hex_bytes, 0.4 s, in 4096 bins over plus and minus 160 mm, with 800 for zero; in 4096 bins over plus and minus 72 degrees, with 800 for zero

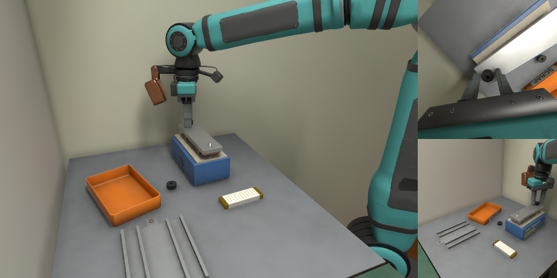R -59 289 759, 0 100 0, 0 0 -100, 36. Camera 402, 0 42 91, 100 0 0

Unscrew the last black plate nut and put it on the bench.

8008008007FE8038D8AD5
